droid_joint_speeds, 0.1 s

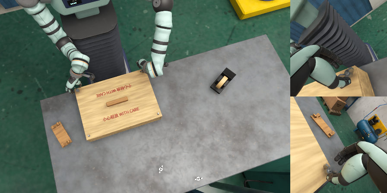R joints 26 -9 -12 105 30 -165 139, 444 -175 968, 0 1 -100, 38 -93 -1, 32, tips 13 17 104, 18 62 105, 3 62 105. L joints 98 43 -127 72 -52 91 12, 443 211 969, 0 0 -100, 93 38 0, 32, tips 13 -17 105, 18 -62 105, 4 -62 105. Torso joints 336. Base. Camera 945 44 2091, -29 10 -95, 31 95 1

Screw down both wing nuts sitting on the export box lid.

[-0.05, 0.31, -0.22, 0.26, 0.27, 0.16, -0.43, 0.60, 0.000, 0.000, 0.000, 0.000, 0.000, 0.000, 0.000, 0.000, 0.000, -0.02, 0.22, 0.09, 0.14, 0.27, -0.28, 0.53, 0.59, 0.000, 0.000, 0.000, 0.000, 0.000, 0.000, 0.000, 0.000, 0.000, 0.000, 0.000, 0.000, 0.00]
